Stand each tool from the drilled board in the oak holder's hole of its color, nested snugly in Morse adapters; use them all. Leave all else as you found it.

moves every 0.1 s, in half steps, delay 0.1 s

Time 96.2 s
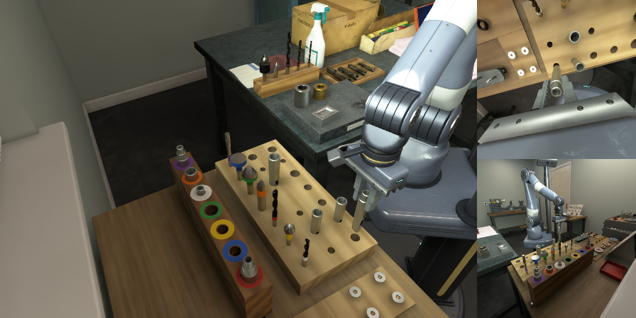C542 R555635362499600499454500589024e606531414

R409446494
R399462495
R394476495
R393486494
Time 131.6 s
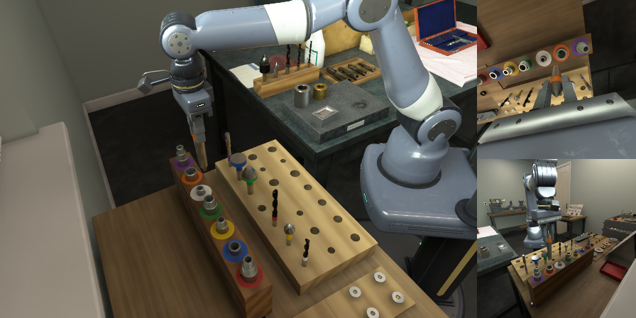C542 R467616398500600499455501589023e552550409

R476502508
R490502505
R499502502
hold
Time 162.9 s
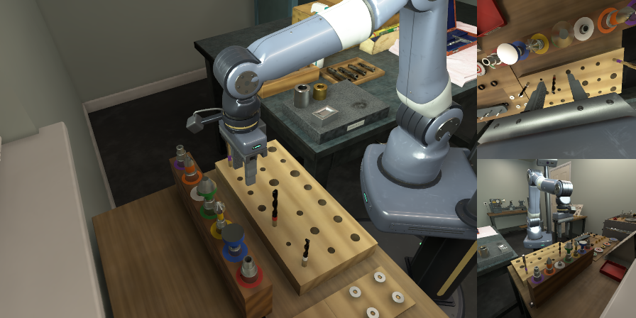C542 R497624373499600499454500589041e573539403

R561534505
R538526503
R521520501
R509512501
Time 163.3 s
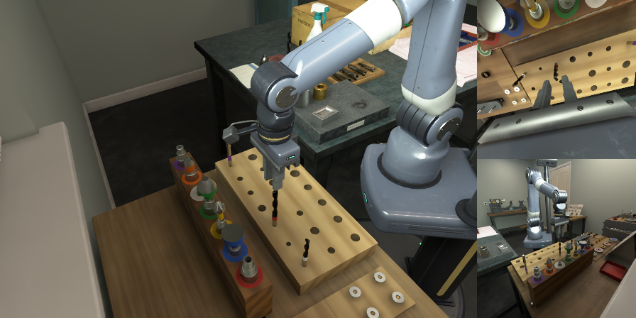C542 R511632373499600499455500589024e581536404

hold
hold
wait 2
R499500502
hold
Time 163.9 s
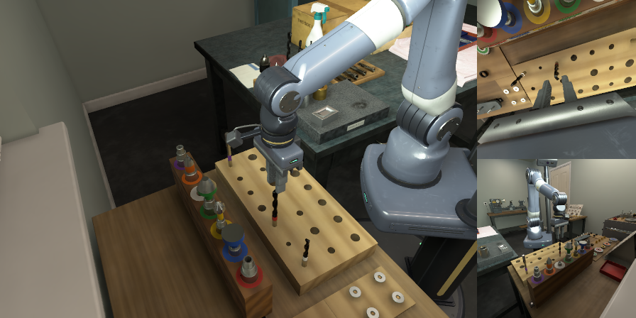C542 R512633373499600499455500589024e581536404

hold
hold
R501522503
R499546502
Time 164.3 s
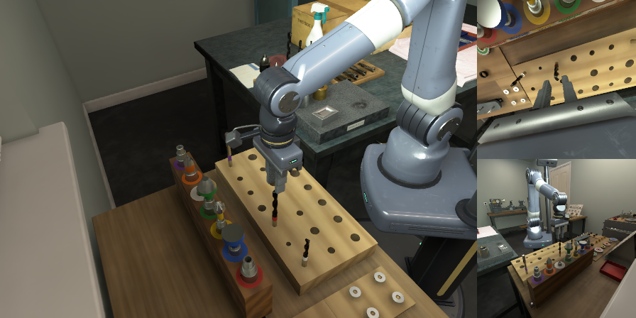C542 R511634373499600499455500589024e581536404

R500568500
R502578501
R502564501
R502540501
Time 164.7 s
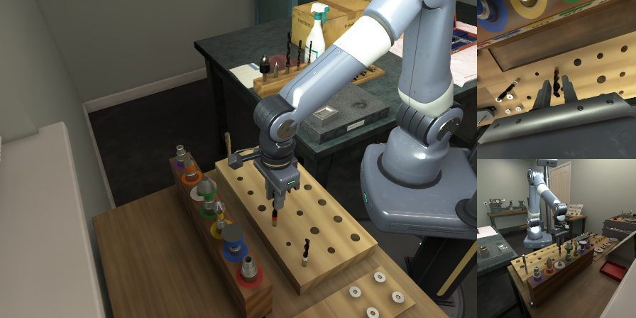C542 R511649373500600499455500589024e574538401

R502518501
hold
hold
R501498503500502500476
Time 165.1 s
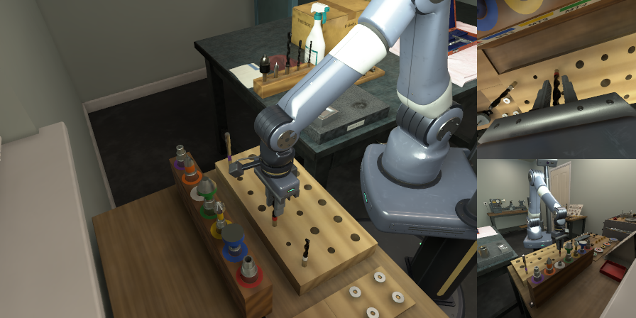C542 R511653373499600499455500589024e571540400

hold
hold
hold
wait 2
R502480501
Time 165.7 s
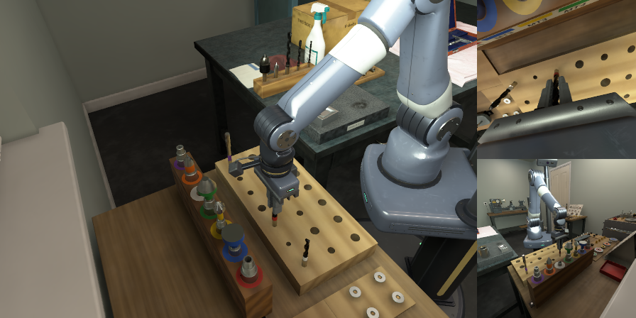C542 R511653373499600499455500590012e571540400

R502456501
R502426501
R499406497
R492406476
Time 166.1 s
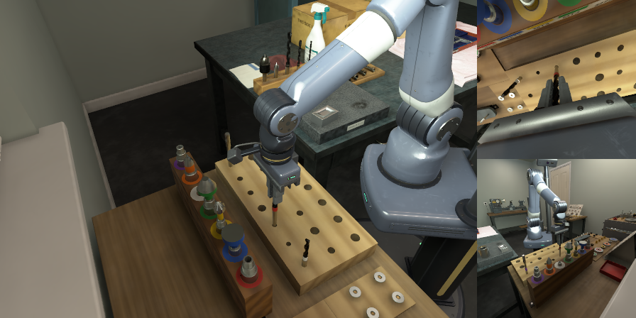C542 R511641373499600499455500589012e576538402

R483416452
R476430433
R474438422
R471440418
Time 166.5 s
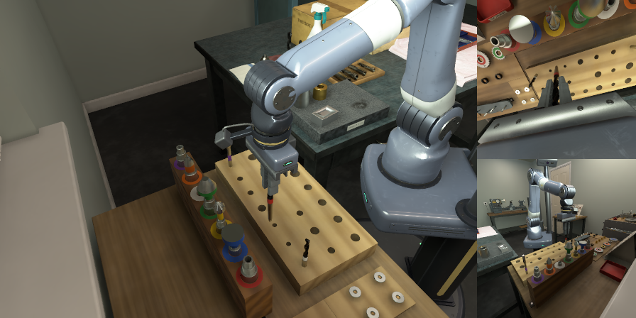C542 R507624362499600500455500589012e579537401

R471440418
R473440419
R474442422
R474452429
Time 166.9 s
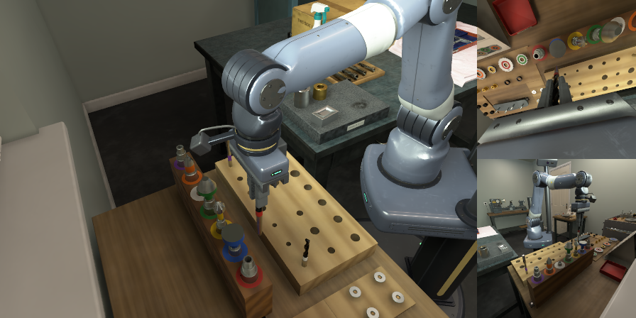C542 R500611343500600500455500589012e572542392

R479468439
R485486457
R491498473
R496504488
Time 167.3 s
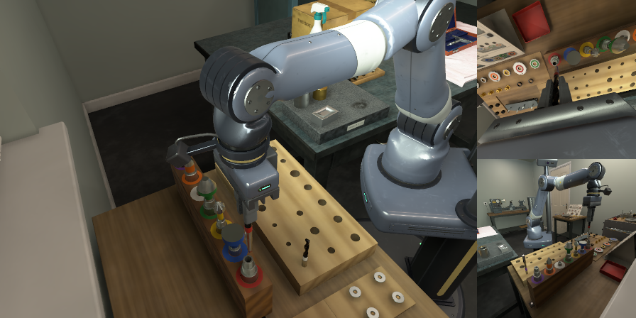C542 R496606331500600500455500589012e564549383

R501504498
hold
R501500503
hold
hold
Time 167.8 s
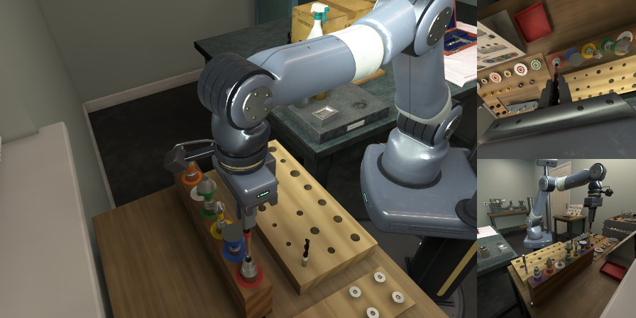C542 R495607330499600499455500589012e563550382

hold
R502502501499498502500
R502508501
R503512502
R502516504
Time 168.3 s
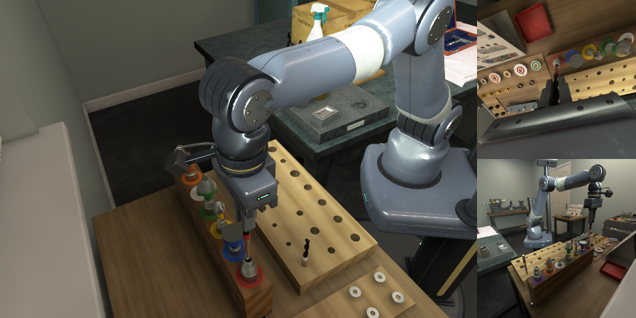C542 R495609330499600499454500589012e564549382

R501526503
R501540503
R502554501
R502562501
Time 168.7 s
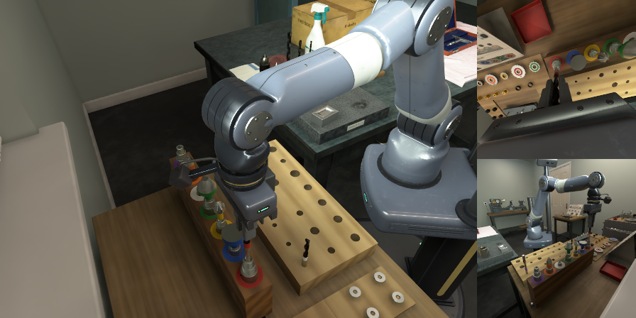C542 R495618330499600499454500589012e563550382

R502548501
R502526501
R503508502
hold
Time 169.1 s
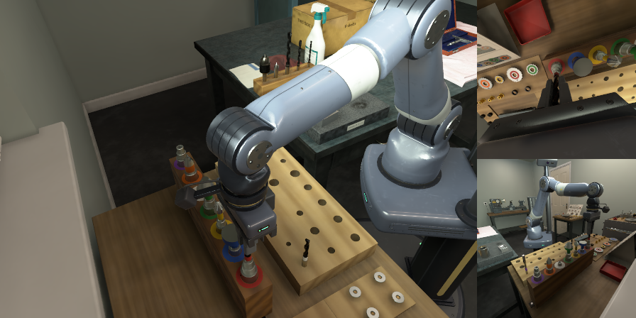C542 R495625330499600499454500589012e563551382

hold
hold
R502500501500500500506
R502500501500500500510
R501498503500500500509
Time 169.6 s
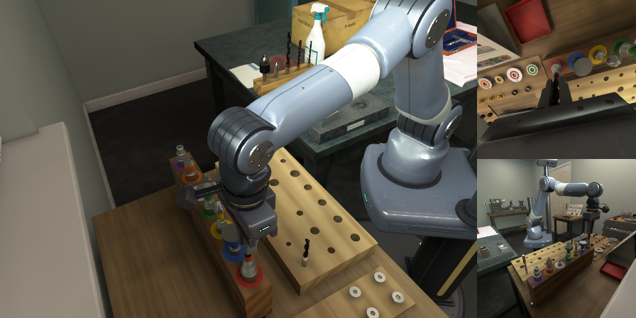C542 R496625330498600499454500589021e563550382

R501494503
R501480503
R503462502
R503434502
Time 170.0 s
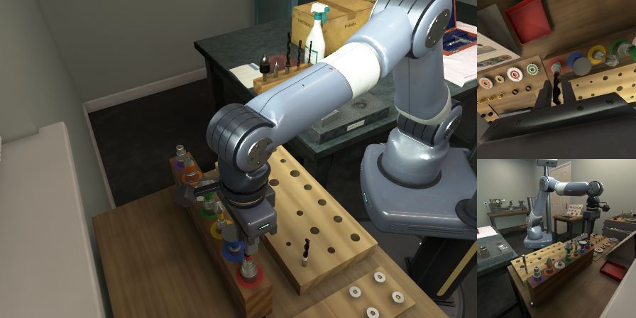C542 R495621330498600499454500589021e563550382

R503414502
R505418503
R510438506
R525474513
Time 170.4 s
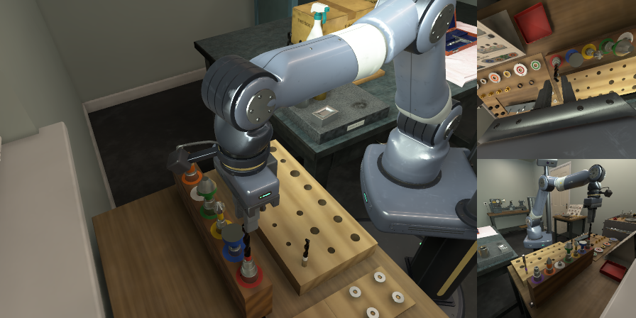C542 R496606331498600499454500589021e564549383

R540512523
R553546529
R560566533
R562576532
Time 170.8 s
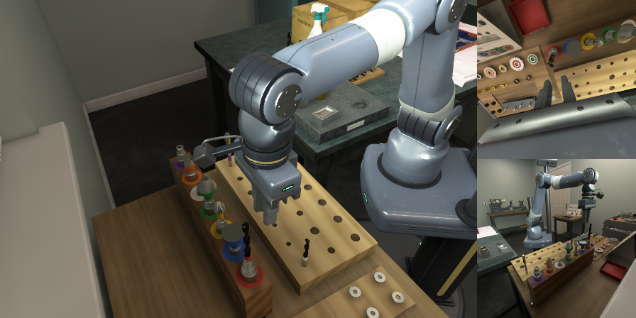C542 R505611335498600499454500589021e571544387

R560578533
R558576532499500497500
R558576532
R549570527
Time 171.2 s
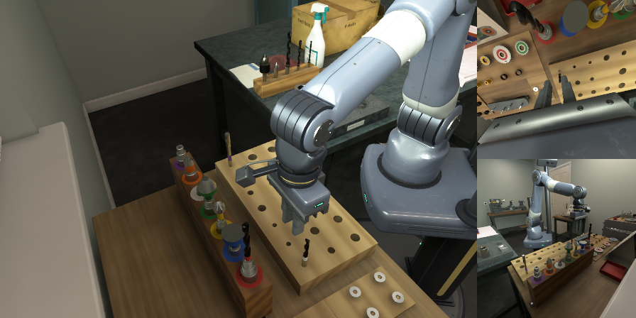C542 R519630343499600499455501589021e580538393

R539562520
R525542513
R512526510
R504512505
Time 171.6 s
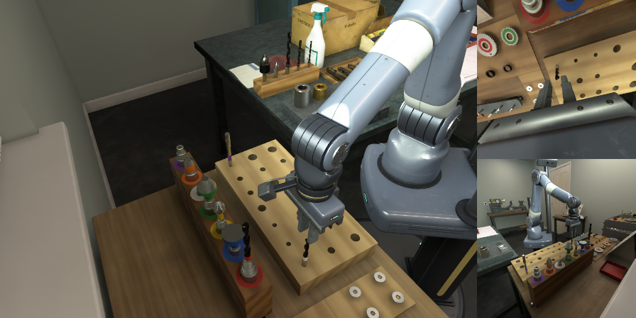C542 R525640345499600499455501589021e581538393

R501504503
R502500501
hold
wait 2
R499520502
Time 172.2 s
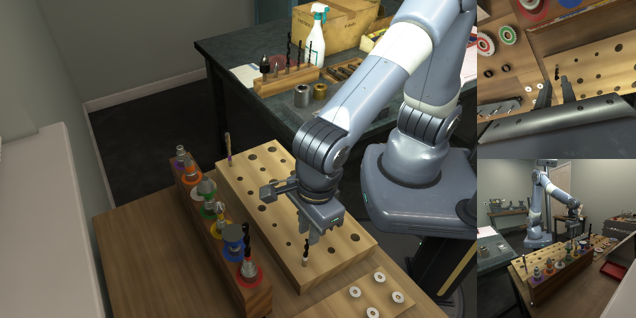C542 R526642346500600499455501589021e581538393

R498546503502502501500
R500568504
R502578501
R502564501
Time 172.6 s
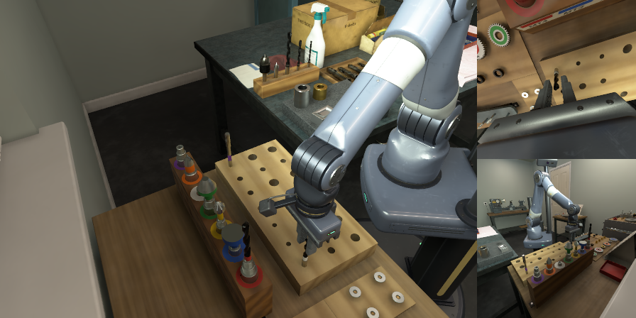C542 R525653346499600500455500590021e577540390

R501540503
R501518503
hold
hold
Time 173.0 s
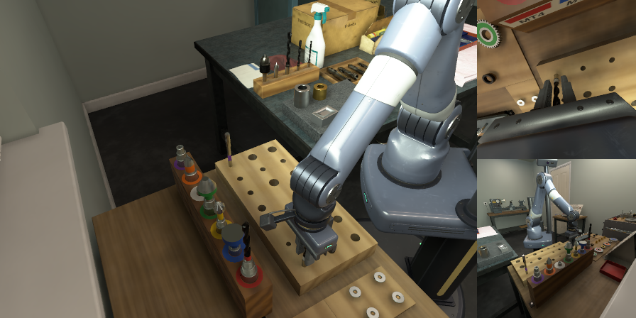C542 R525661346499600500455500590021e573543386

R502498501500500500479
hold
hold
hold
hold
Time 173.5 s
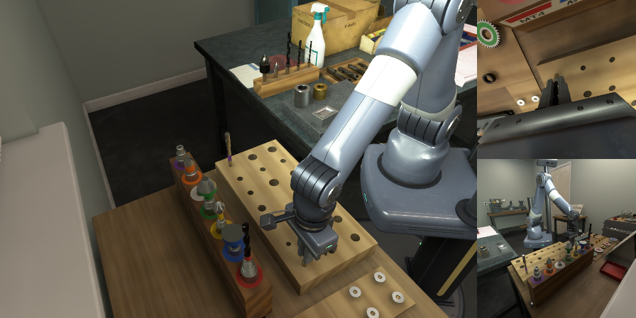C542 R525661346499600500455500590010e573543386

hold
R501480503
R501456503
R501428503
R497410505
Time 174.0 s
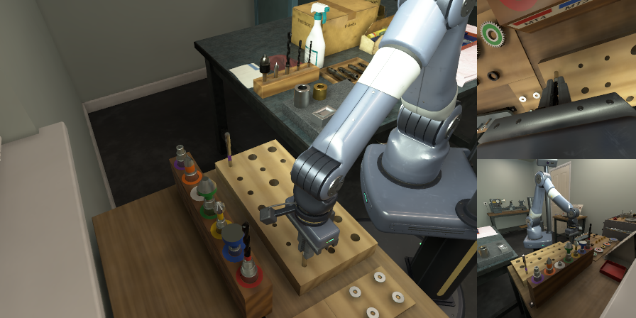C542 R525652346499600500455500589010e577541389

R480414520
R460434536
R442452551
R431462561
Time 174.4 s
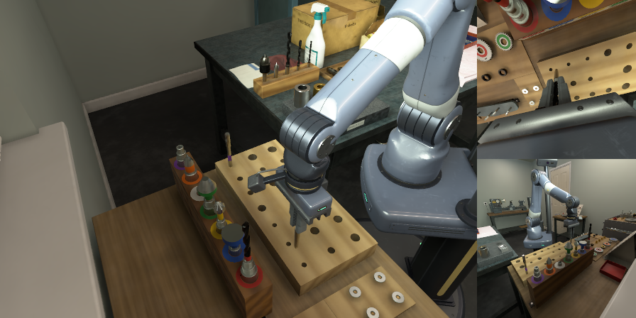C542 R519638351499600500455500589010e580538395

R425466566
R425466566
R424466568
R424466568499498502500
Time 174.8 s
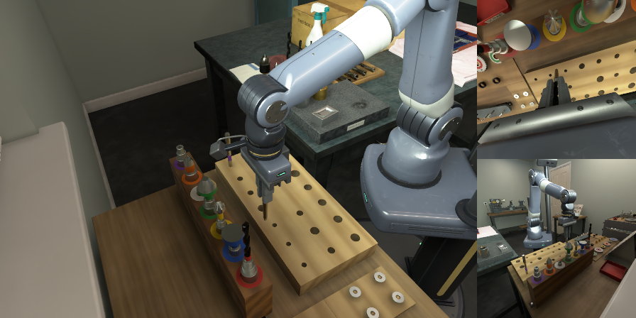C542 R501629367500600500455500589010e573539400

R426466565
R424466563
R420468556
R415474548
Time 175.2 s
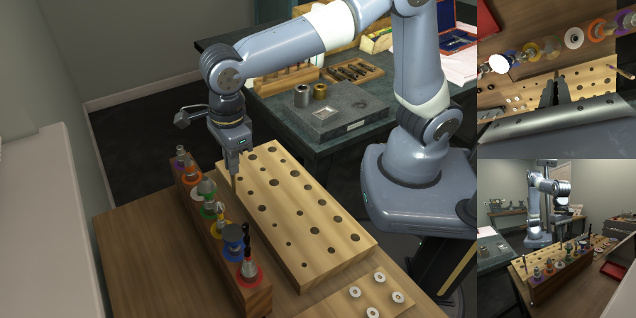C542 R483622381499600499454501589010e563543404

R420490532
R432506518
R453514511
R475514506
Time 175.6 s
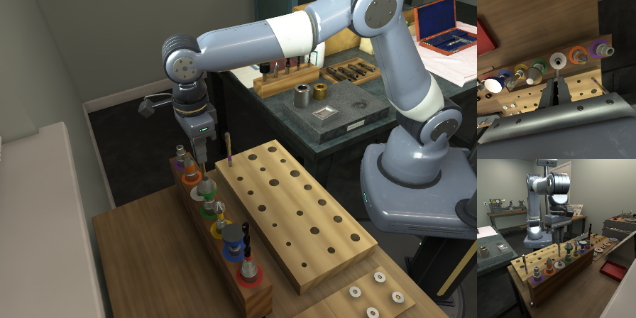C542 R469622385499600499454501589010e553550404

R491508504
R499504502
R502500501
hold
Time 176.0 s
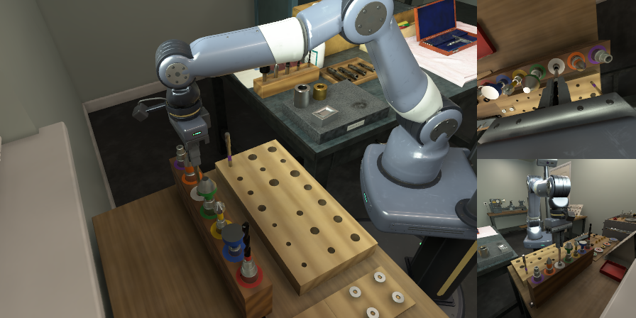C542 R467624386499600499454500589010e550553404

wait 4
R504498500
hold
hold
hold
R501502503
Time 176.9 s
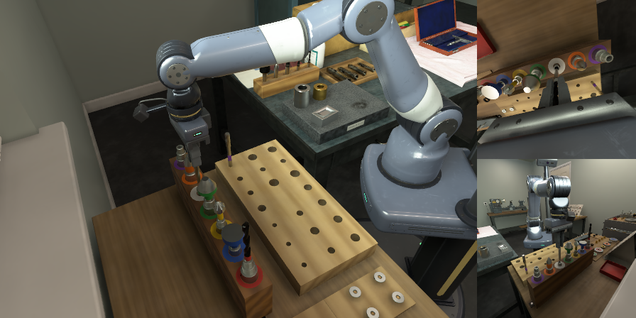C542 R467625386499600499454500589010e550552404

R501506503
R501512503501502498500
R502516501
R502528501500500500500
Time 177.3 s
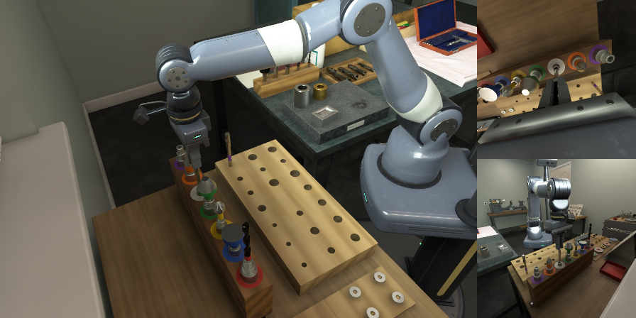C542 R467627386500600500455500589010e549553403

R503542502
R503556502
R503560502
R502546501
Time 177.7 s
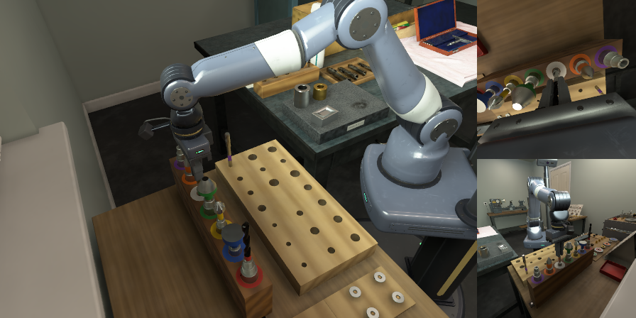C542 R467637386499600499455500589010e548555403

R503526502
R503510502
hold
hold
R503498502500500500506
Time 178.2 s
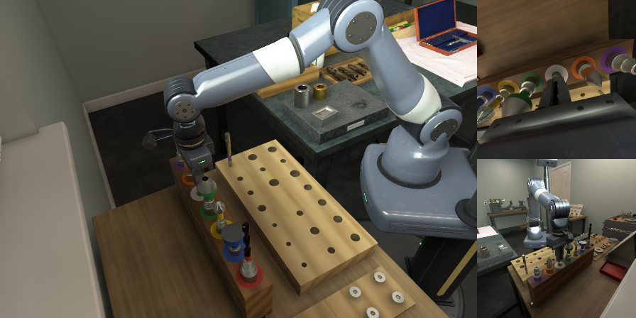C542 R467643386499600499455500589010e546556403

R503498502500500500510
hold
hold
hold
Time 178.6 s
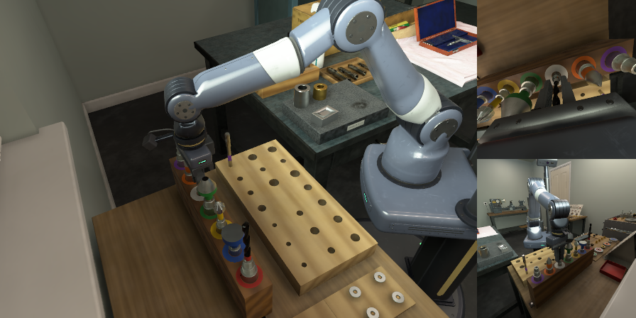C542 R467643386499600499455500589020e546556403

R502494501
R502482501
R502464501
R502436501
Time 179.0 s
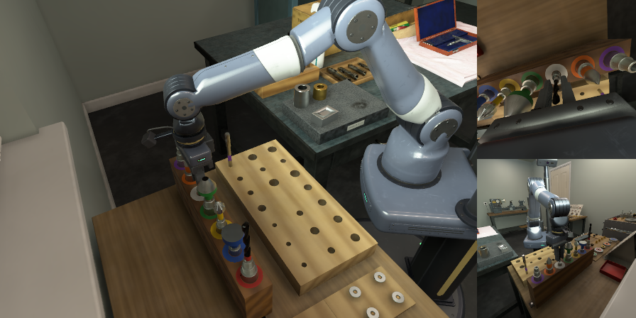C542 R467640386499600499455500589020e547556403

R503416502
R504412505
R507426511
R511456531
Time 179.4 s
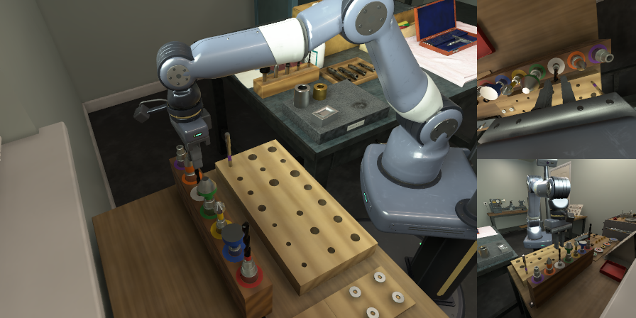C542 R468622387499600499455500589020e551552404

R519484552
R526508571
R532522584500500500506
R534528588
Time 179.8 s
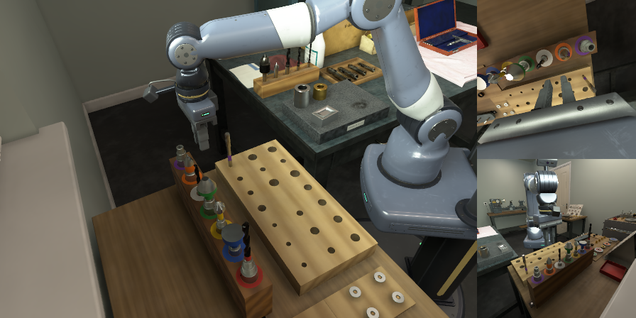C542 R472621398499600499455500589020e554548408

R535528591
R533528590
R533530587
R528530572
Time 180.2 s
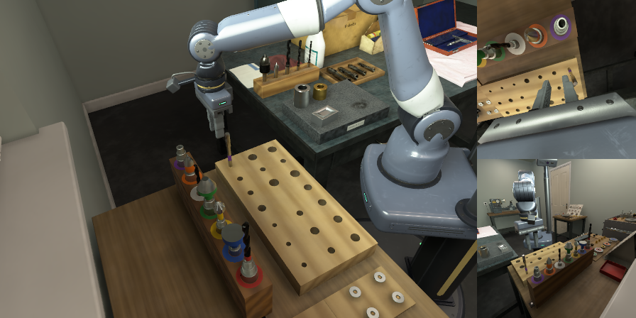C542 R479628418499600499455501589026e560544416

R523528557
R514524537
R509518520
R505512508
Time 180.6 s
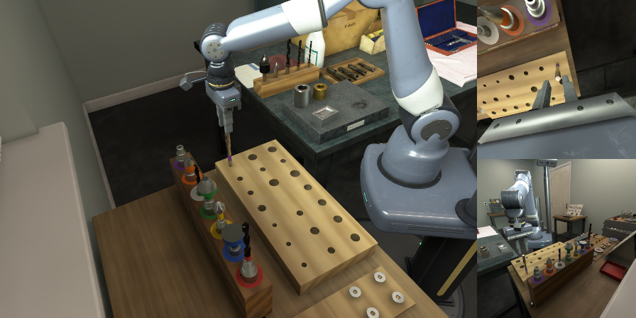C542 R483634429499600499455500589026e562544421

hold
R502500501
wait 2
R500512500
R500528500
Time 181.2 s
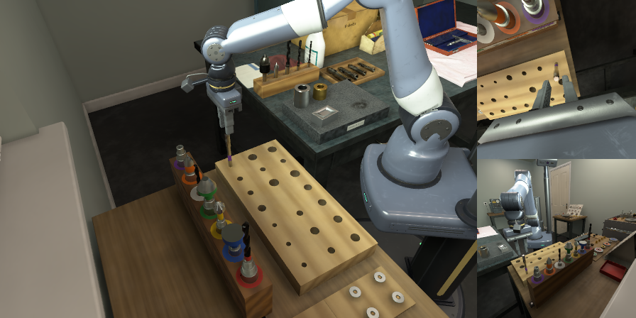C542 R483635429499600499455500589026e561544421

R500548500
R500558500
R502562501
R502556501
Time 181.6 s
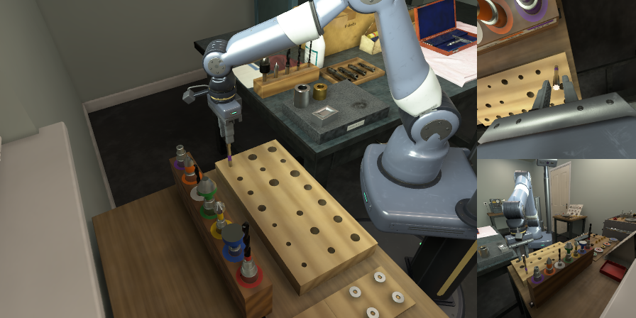C542 R483647429499600499455500589026e556547421

R502542501
R503524499
R503508499
hold
